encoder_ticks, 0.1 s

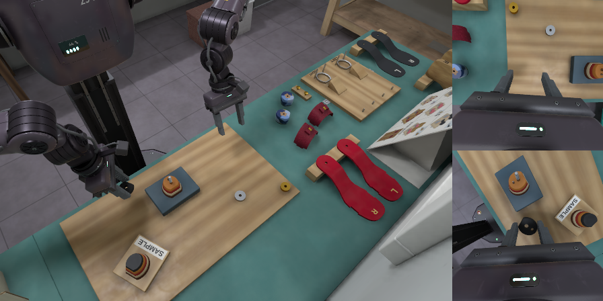R joints 77 54 -82 123 -74 -9 -89, 412 -114 130, 13 28 -95, 91 -41 0, 41. L joints 114 63 -123 130 -64 -17 -32, 436 226 141, 36 -3 -93, -9 -100 0, 61. Torso joints 784. Base. Camera 852 -157 796, -44 39 -81, 64 77 2
2925,2658,1113,3445,1206,1948,1030,41,3347,2760,648,3531,1325,1854,1684,61,784,0,0,2048

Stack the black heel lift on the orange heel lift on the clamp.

3014,2595,1028,3461,1214,1894,1331,31,3349,2761,648,3531,1324,1855,1684,61,783,0,0,2048
